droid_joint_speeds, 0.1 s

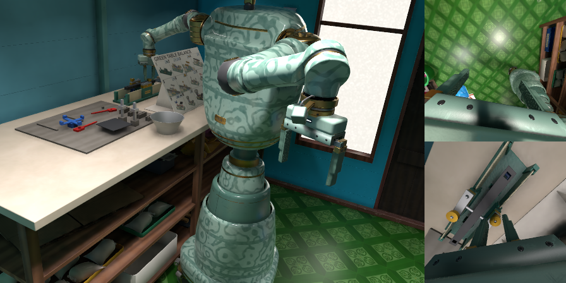R joints 90 124 -116 63 -93 76 -163, -14 -766 108, 0 0 -100, -97 25 0, 31. L joints 88 2 71 88 46 139 40, 410 554 269, 0 0 -100, 0 -100 0, 110. Torso joints 349. Base. Camera 1013 939 603, -61 -69 -39, -77 64 7

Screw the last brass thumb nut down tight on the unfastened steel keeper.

[0.01, -0.02, -0.01, -0.04, 0.02, 0.02, -0.06, 0.82, 0.00, 0.00, 0.00, 0.01, 0.00, 0.00, 0.00, 0.00, 0.000, 0.000, 0.000, 0.00]
